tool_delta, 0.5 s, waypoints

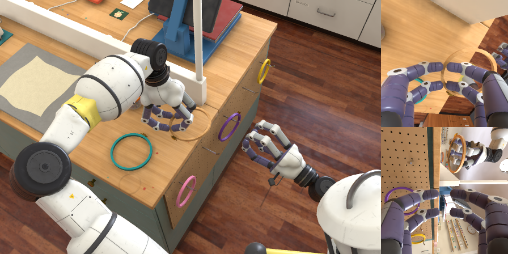R 175 1178 751, -75 -19 63, 11 -98 -16, 28, tips 29 -27 211, 29 27 211, -29 27 211, -29 -27 211. L -111 1119 756, 14 99 -9, 98 -15 -15, 7, tips 29 17 210, 29 -15 210, -29 -15 211, -29 16 211. Camera 2016, -3 83 55, 100 4 0

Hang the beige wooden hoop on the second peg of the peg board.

R603637482455497474501i500500499m500500500r500499500 L443601491446470496493t500493496i500511494m500512493r500487493
